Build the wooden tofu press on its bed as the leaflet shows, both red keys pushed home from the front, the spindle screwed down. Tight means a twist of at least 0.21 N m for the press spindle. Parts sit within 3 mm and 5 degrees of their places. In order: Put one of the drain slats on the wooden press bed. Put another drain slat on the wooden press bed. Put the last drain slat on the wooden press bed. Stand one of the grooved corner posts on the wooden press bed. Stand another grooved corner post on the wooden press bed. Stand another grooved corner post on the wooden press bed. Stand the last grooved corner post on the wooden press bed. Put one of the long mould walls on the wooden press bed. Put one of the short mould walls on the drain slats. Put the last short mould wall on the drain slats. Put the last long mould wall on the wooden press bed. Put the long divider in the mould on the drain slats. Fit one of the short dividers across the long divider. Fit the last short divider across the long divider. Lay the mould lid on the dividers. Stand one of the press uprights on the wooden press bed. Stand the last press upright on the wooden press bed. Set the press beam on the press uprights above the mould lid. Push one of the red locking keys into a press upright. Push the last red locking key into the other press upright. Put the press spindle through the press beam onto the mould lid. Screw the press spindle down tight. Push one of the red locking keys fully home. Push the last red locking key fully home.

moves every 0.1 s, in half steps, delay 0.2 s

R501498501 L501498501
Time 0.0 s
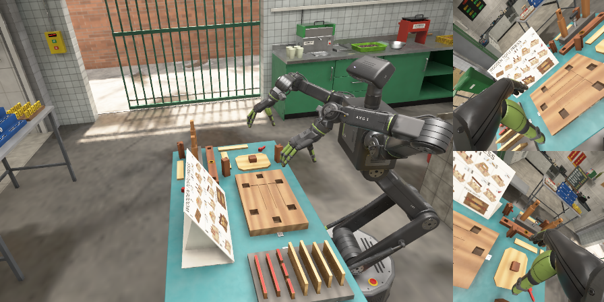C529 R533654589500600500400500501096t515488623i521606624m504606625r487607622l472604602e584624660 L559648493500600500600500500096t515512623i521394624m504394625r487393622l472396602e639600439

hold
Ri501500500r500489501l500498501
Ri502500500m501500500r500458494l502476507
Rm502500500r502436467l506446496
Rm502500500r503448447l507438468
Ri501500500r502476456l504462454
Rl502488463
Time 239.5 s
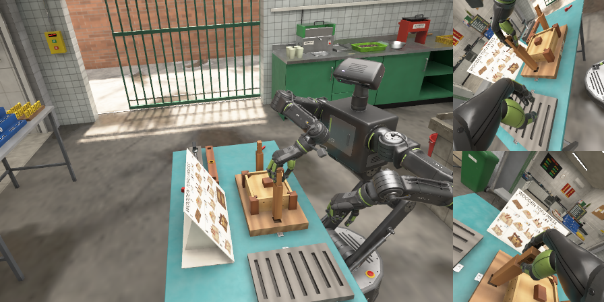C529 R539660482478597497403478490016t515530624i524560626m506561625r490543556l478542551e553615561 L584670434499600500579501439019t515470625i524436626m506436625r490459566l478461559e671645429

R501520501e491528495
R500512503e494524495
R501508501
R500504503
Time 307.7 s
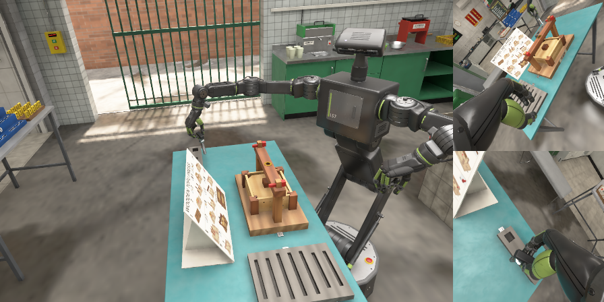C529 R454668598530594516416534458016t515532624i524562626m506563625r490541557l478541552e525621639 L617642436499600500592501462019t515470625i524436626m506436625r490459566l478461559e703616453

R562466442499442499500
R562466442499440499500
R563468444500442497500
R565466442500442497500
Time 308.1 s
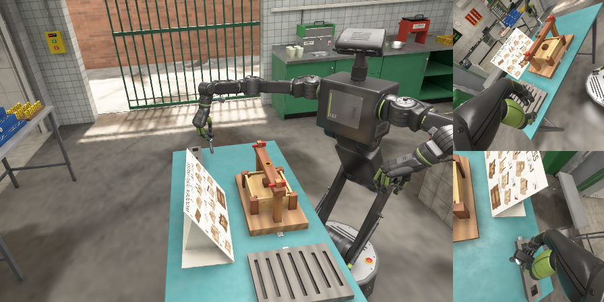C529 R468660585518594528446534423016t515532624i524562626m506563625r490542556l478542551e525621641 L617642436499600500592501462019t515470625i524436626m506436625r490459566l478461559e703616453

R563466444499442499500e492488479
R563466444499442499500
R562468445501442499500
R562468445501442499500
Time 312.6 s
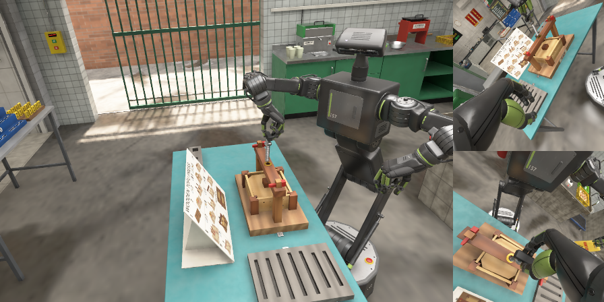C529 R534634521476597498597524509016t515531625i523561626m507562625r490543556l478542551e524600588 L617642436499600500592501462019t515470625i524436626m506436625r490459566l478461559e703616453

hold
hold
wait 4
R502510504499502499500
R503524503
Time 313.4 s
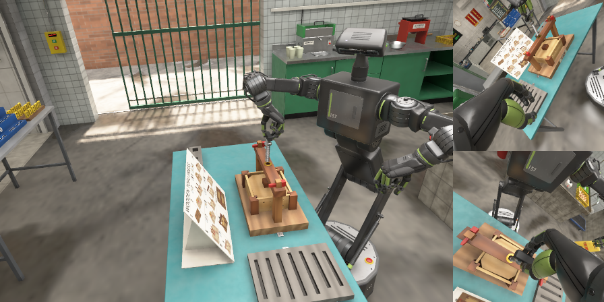C529 R534634521476597498597524510016t515531625i523561626m507562625r490543556l478542551e524600588 L617642436499600500592501462019t515470625i524436626m506436625r490459566l478461559e703616453

R502524504
R502512504
R500504503
hold
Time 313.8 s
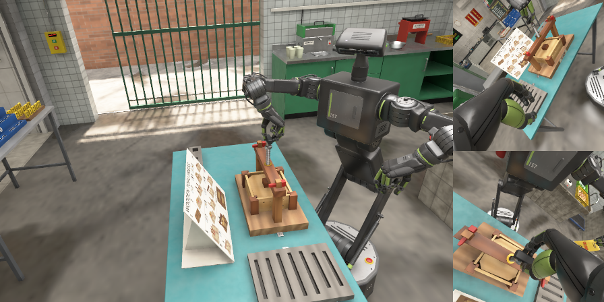C529 R535638521476597498597524509016t515531625i523561626m507562625r490543556l478542551e523602589 L617642436499600500592501462019t515470625i524436626m506436625r490459566l478461559e703616453

hold
Rt503517495i499489496m499493497
R502500504
R502520504
R500544503e496518504
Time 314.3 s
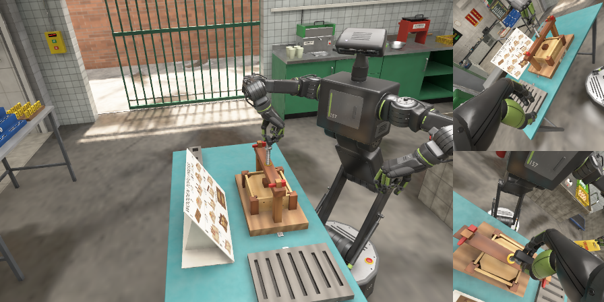C529 R534639521476597498597524509016t515531625i523561626m506562625r490543556l478542551e523603589 L617642436499600500592501462019t515470625i524436626m506436625r490459566l478461559e703616453

R500554503e496522502
R502552504e496522504
R502536504
R502518504
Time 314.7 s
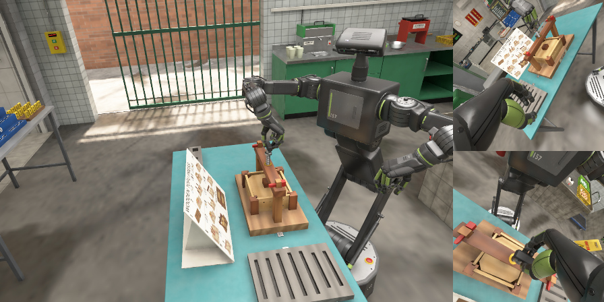C529 R535647521476597498597524509016t515531625i524561626m506562625r490543556l478542551e522606589 L617642436499600500592501462019t515470625i524436626m506436625r490459566l478461559e703616453

R500504503
hold
hold
hold
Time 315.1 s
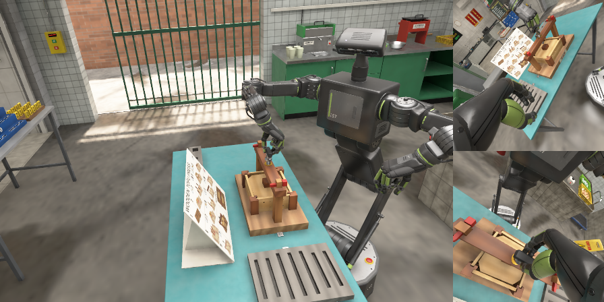C529 R535652521476597498597524509016t515530625i524561626m506562624r490543556l478542551e522608590 L617642436499600500592501462019t515470625i524436626m506436625r490459566l478461559e703616453

R500500503500528500500
R500500500500560500500
R499500499500586500500
R497500497499602501500e493486547
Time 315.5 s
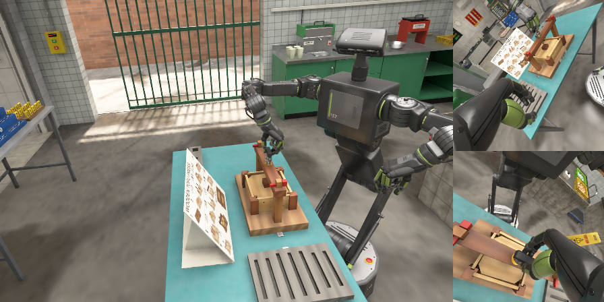C529 R535652521476597501597524495016t515530625i524560625m506562624r490543556l478542551e521609591 L617642436499600500592501462019t515470625i524436626m506436625r490459566l478461559e703616453

R497500497499610501500
R496500499499612501500
R494500500499612499500e500476543
R494500500499614499500
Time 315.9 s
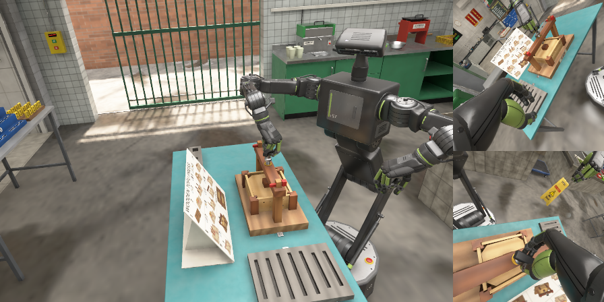C529 R534652521483597517567524430016t515530625i524560625m506562624r490543556l478542551e520606600 L617642436499600500592501462019t515470625i524436626m506436625r490459566l478461559e703617453

R493500502499612501500
R495500503499610501500
R495500506500610500500e508464497
R495500506500612500500e512458481
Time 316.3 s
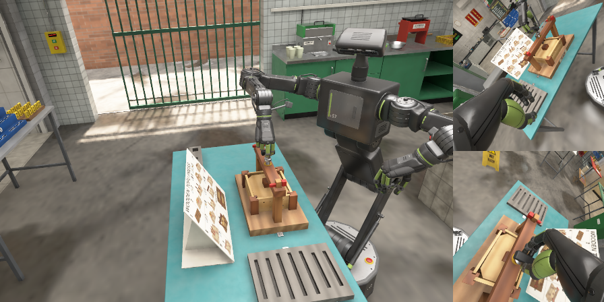C529 R533652520501597524494524403016t514530625i524560625m506562624r490543556l478542551e520601608 L617642436499600500592501462019t515470625i524436626m506436625r490459566l478461559e703616453

R496500507500614500500
R498500509500614500500
R499500510500614500500
R499500510501612501500e517476445
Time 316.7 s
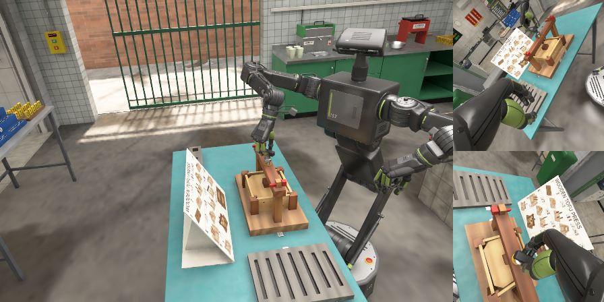C529 R533653521518597515424523439016t514530625i524560625m506562624r490543556l478542551e522593605 L617642436499600500592501462019t515470625i524436626m506436625r490459566l478461559e703616453

R499500510501598501500e515480449
R501500508500576500500t503514496i498492498m500495499e513486461
R502500507500544500500t501506499i499497499m500498500
R500500506501516499500t500499500i500501500m500501500
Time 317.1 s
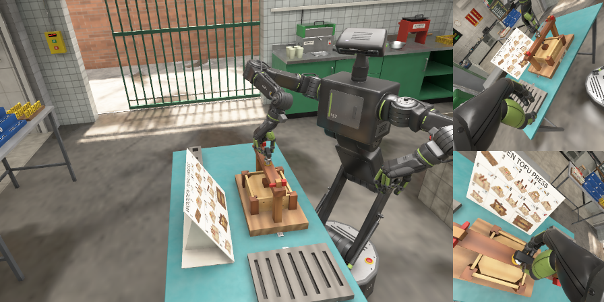C529 R533653522523597499403523508016t515530625i524560625m506562624r490543556l478542551e525589595 L617642435499600500592501462019t515470625i524436626m506436625r490459566l478461559e703616453

Rt500497500i500503500m500503500
R500500503500500500500t500496500i500505500m500505500
Rt500491500i500512500m500511500r500500503l500499503
Rt500494500i500509500m500507500r500497506
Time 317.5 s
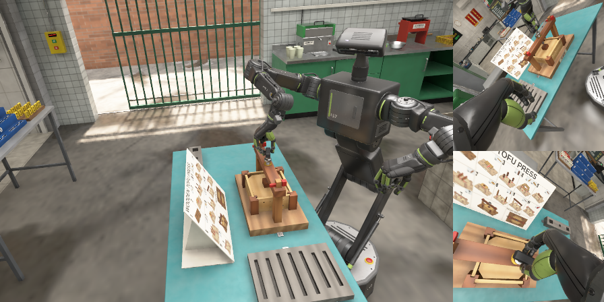C529 R533653522523597496405523520021t515528625i524563626m506564625r490543556l478542551e526588593 L617642436499600500592501462019t515470625i524436626m506436625r490459566l478461559e703616453

Rr500499504l501497504
Rr500498505l501499504
Rr500499505l501499504
R500496503499500499500r500498503
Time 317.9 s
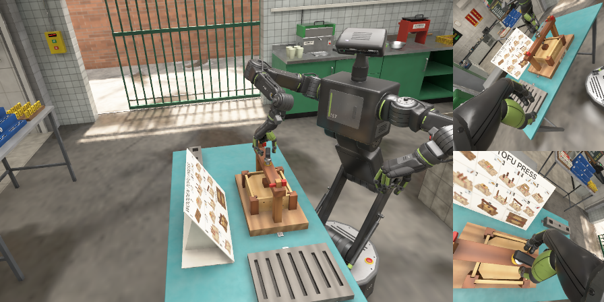C529 R533653522523597496405523520036t515521625i524572626m506572625r490541561l479539555e526588592 L617642436499600500592501462019t515470625i524436626m506436625r490459566l478461559e703616453

R499484504497500489500t500501500i500499500r500500502l500500502
R497472503494498479500r500500501
R497466500497474482500l500500501
R499466499499446492500
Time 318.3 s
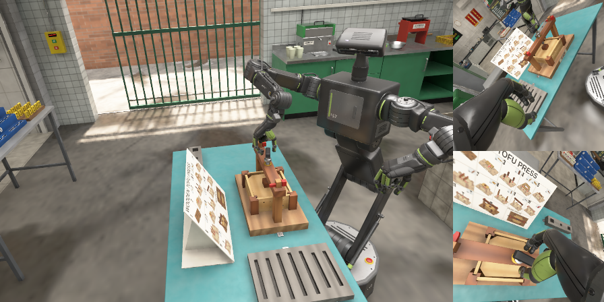C529 R533651522528596495406528520036t515521625i524572626m506572625r490540565l479539559e526588593 L617642436499600500592501462019t515470625i524436626m506436625r490459566l478461559e703616453

R501476496499418499500
R504490496499398499500
R505498497500388500500e490522520
R505500497500384500500
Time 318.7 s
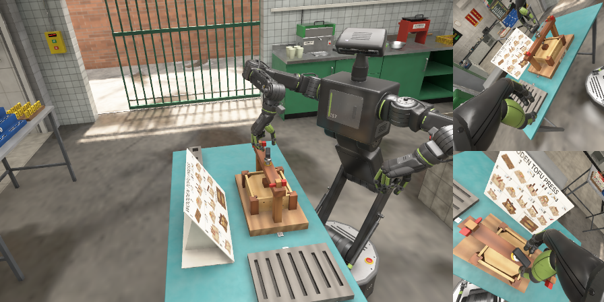C529 R533645521533594509409534477035t515522625i524571626m506572625r490540566l479539559e525589598 L617642436499600500592501462019t515470625i524436626m506436625r490459566l478461559e703616453

R507500498500386500500
R507498498499386499500e492526503
R507498501499386499500
R509498502499386499500
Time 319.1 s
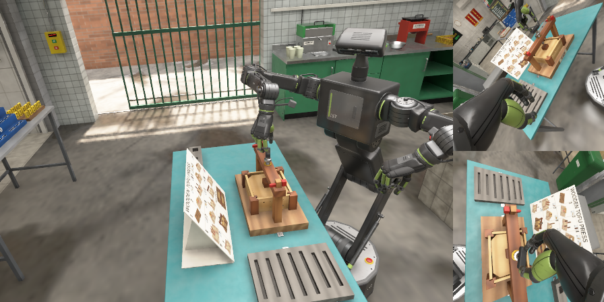C529 R533646520515594531458535416035t515522625i524571626m506572625r490540566l479539559e522595602 L617642436499600500592501462019t515470625i524436626m506436625r490459566l478461559e703616453

R509498505500386500500
R509498508500386500500e499522477
R508498509499386499500e501516474
R506498508499386499500e502516470
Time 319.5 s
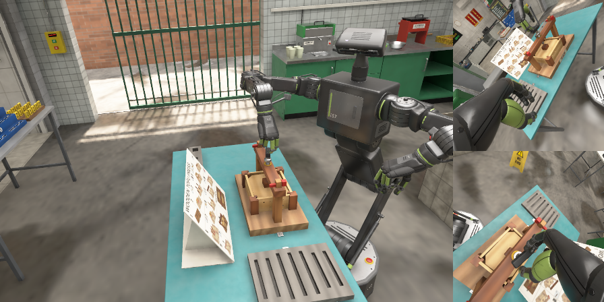C529 R534645521487594532535535413035t515522625i524571626m506572625r490540566l479539559e521601600 L617642436499600500592501462019t515470625i524436626m506436625r490459566l478461559e703616453

R505498510500388500500e504516469
R503500511500388500500e505514467
R502500510500402500500e507508468
R501498508500424500500
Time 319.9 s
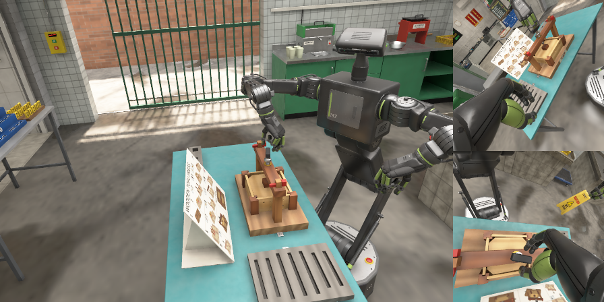C529 R535645521468594512589534469035t515522625i524571626m506572625r490540566l479539559e521604594 L617642436499600500592501462019t515470625i524436626m506436625r490459566l478461559e703616453

R500496506500456500500
R500498506
R499500504500498500500
hold
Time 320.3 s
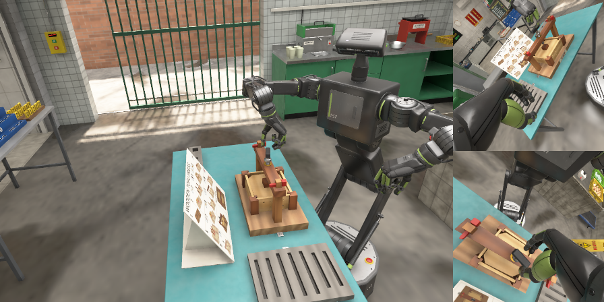C529 R535645521466594496593534512035t515522625i524571626m506572625r490540566l479539559e522606589 L617642436499600500592501462019t515470625i524436626m506436625r490459566l478461559e703616453

R500498503
R503500503500504500500
R501512501500524500500
R500528500500546500500t500507500i500494500m500496501
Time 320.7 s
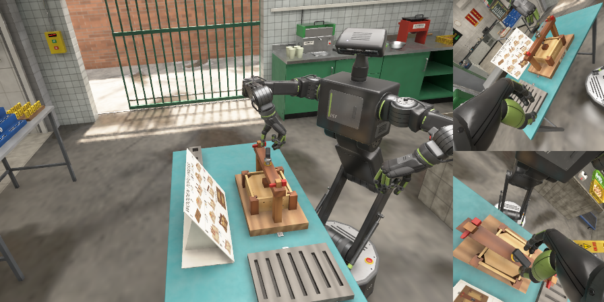C529 R534645522466594496593534512035t515522625i524571626m506572625r490540566l479539559e522606589 L617642436499600500592501462019t515470625i524436626m506436625r490459566l478461559e703616453

R500534500500538500500
R499534501500520500500t500507500i500494500m500495500
R500520500499526501500t500506500i500494500m500494500
R501506499499550501500t500500499i500494500m500494500e497498516
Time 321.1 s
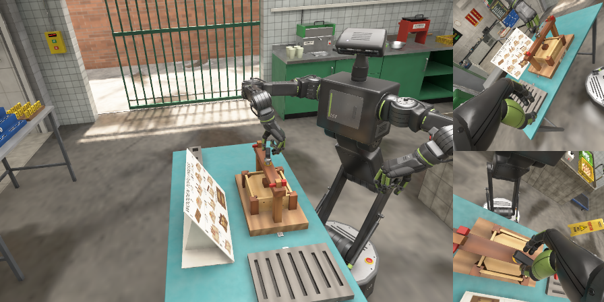C529 R534651521466594504593534490025t515527625i524566626m506569626r490540566l479539559e521608591 L617642436499600500592501462019t515470625i524436626m506436625r490459566l478461559e703616453

R500498497499576501500i500496500m500494500
R497498497500594500500t501507498m500498498e496486529
R494498498499604499500t503517496i499496498m500496497r500501498l500500498
R493498499497606500500t504523494i499494497m500494497r500500497l501500497
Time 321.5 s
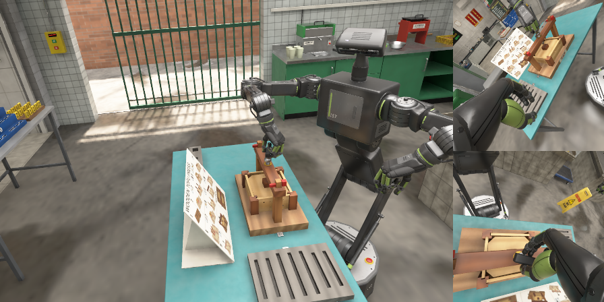C529 R535654521470594518580535451022t514526625i524561626m506564626r490540566l479539559e521609594 L617642436499600500592501462019t515470625i524436626m506436625r490459566l478461559e703616453

R493498499499606501500i498492497m499491497e499482526
R494498500500604500500r500500497l501501497
R494498500500606500500r500500497e503472511
R493498502500608500500l500500498
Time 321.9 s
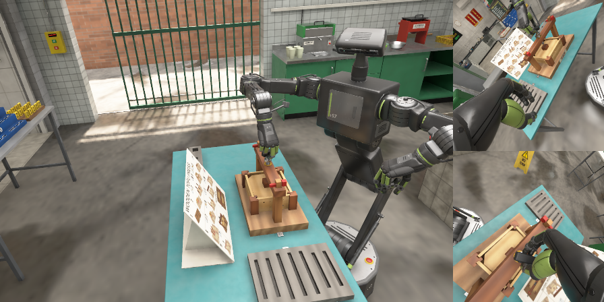C529 R534654521489594532531534411018t514531624i524561625m507566625r490540563l479539557e520606600 L617642436499600500592501462019t515470625i524436626m506436625r490459566l478461559e703616453

R493498505500606500500r500500497l500500498
R493498507500608500500
R493498507501606501500r500501497l500501498e508474485
R495500509501606501500e510472477
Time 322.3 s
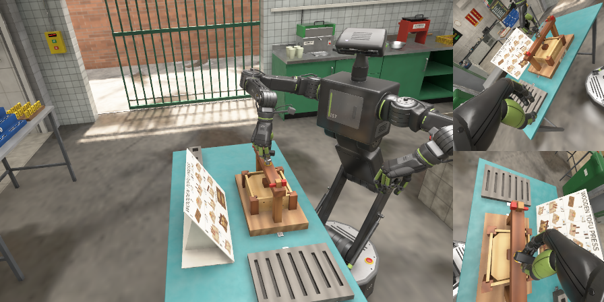C529 R533654521518594529451534420018t514531624i523561625m506565626r491540560l479540554e521601603 L617642436499600500592501462019t515470625i524436626m506436625r490459566l478461559e703616453

R498500511501606501500e508478475
R498498511500604500500t503518494m500491496r499501499l500501499e508484473
R499498510500592500500e508488473
R501498508501572499500t503514496i499493498m500492497e507492477
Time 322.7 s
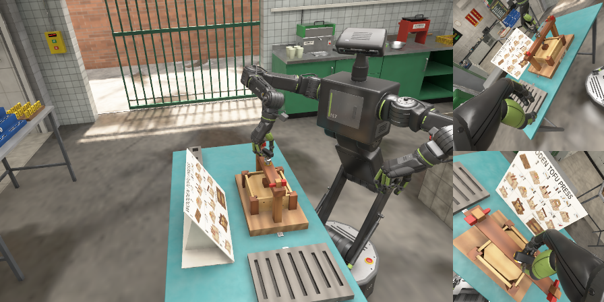C529 R533654521533594508408534478018t514531624i523561625m506565626r491541558l479541552e522596600 L617642436499600500592501462019t515470625i524436626m506436625r490459566l478461559e703616453

R502498507501542499500t501505499i500497499m500497499r501500500
Rt500499500i500501500m500501500l500499501
Rt500497500i500503500m499503500
R500498503500500500500t500496500i499505500m499505500
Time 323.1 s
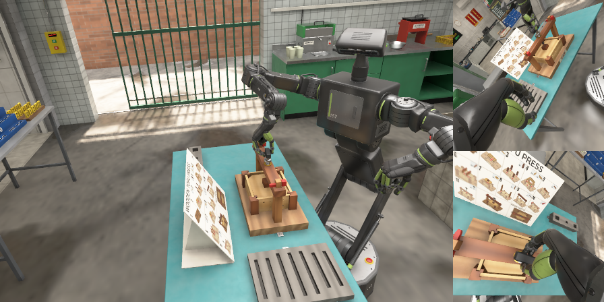C529 R533654521533594493408534519018t515530624i523561625m506566625r490542557l478541552e523594596 L617642436499600500592501462019t515470625i524436626m506436625r490459566l478461559e703616453

Rt500492500i500510500m500508500r499500503l501499502
R500498503t500494500i500508500m500504500r499499504l501498503
Rl501499505
Rm500499500r500498504
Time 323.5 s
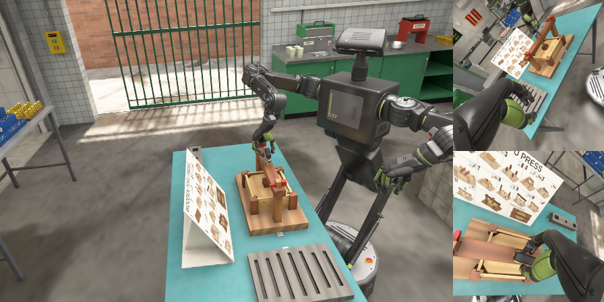C529 R533654522533594493408534520032t514524625i523569625m506572626r490541559l479540553e524594595 L617642436499600500592501462019t515470625i524436626m506436625r490459566l478461559e703616453

Rt501500500l500500503
R500496503r500499503
R500484503r500500502l500500502
R500470503500496500500
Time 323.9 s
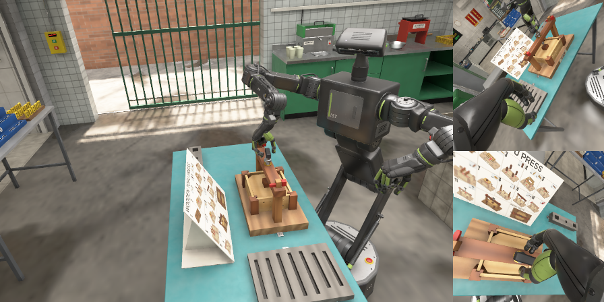C529 R533654521533594493408534519036t515521625i523572625m506572626r490539563l479539558e524594595 L617642436499600500592501462019t515470625i524436626m506436625r490459566l478461559e703616453

R501464501500474500500r500501501
R501464499500448500500r500501501
R500476497500420500500
R501490496499398499500e493512523
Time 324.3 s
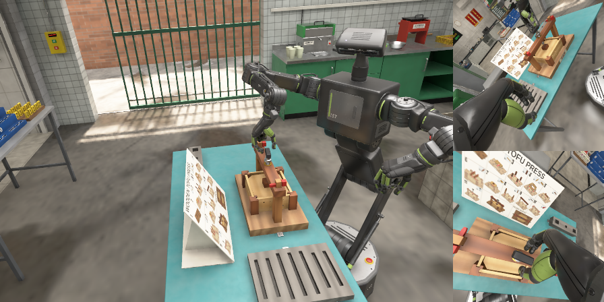C529 R533648521534594498406534507036t515522625i523572625m506572626r490540565l479539560e524592596 L617642436499600500592501462019t515470625i524436626m506436625r490459566l478461559e703616453

R504498496499390499500e491518522
R505498497500388500500
R507500498500388500500
R507500498500388500500e493526502
